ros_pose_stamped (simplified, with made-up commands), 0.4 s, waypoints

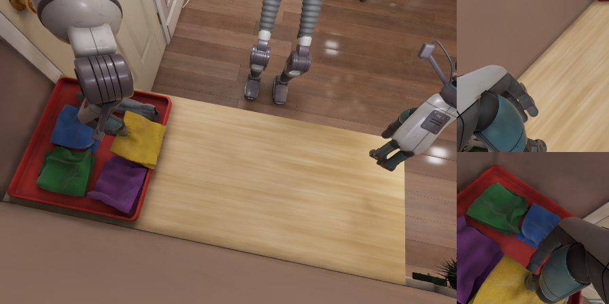R 765 -484 112, 2 25 -97, -10 -96 -25, 0, tips 24 54 151, 29 75 153, 5 67 154. L 720 198 177, -7 2 -100, -92 38 7, 40, tips 21 -28 153, 30 -88 154, 6 -88 154. Base. Camera 980 -177 765, -29 -1 -96, -14 99 3
right_pose: {position: {x: 0.7649, y: -0.4843, z: 0.1121}, orientation: {x: -0.991, y: 0.049, z: -0.004, w: 0.125}}
right_gripper: {position: 0.0000}
right_thumb: {thumb_x: 0.0235, thumb_y: 0.0544, thumb_z: 0.1508}
right_index: {index_x: 0.0292, index_y: 0.0755, index_z: 0.1530}
right_middle: {middle_x: 0.0046, middle_y: 0.0668, middle_z: 0.1540}
left_pose: {position: {x: 0.7201, y: 0.1983, z: 0.1766}, orientation: {x: 0.557, y: -0.830, z: -0.029, w: 0.022}}
left_gripper: {position: 0.0403}
left_thumb: {thumb_x: 0.0214, thumb_y: -0.0276, thumb_z: 0.1530}
left_index: {index_x: 0.0298, index_y: -0.0880, index_z: 0.1545}
left_middle: {middle_x: 0.0057, middle_y: -0.0885, middle_z: 0.1540}
base: {forward: 0.0000, left: 0.0000, turn_left: 0.000}

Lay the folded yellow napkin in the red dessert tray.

right_pose: {position: {x: 0.7591, y: -0.5324, z: 0.0745}, orientation: {x: -0.993, y: 0.049, z: -0.003, w: 0.110}}
right_gripper: {position: 0.0005}
right_thumb: {thumb_x: 0.0255, thumb_y: 0.0797, thumb_z: 0.1382}
right_index: {index_x: 0.0291, index_y: 0.0587, index_z: 0.1469}
right_middle: {middle_x: 0.0061, middle_y: 0.0562, middle_z: 0.1489}
left_pose: {position: {x: 0.7201, y: 0.1985, z: 0.1768}, orientation: {x: 0.557, y: -0.830, z: -0.030, w: 0.022}}
left_gripper: {position: 0.0405}
left_thumb: {thumb_x: 0.0216, thumb_y: -0.0273, thumb_z: 0.1530}
left_index: {index_x: 0.0297, index_y: -0.0885, index_z: 0.1544}
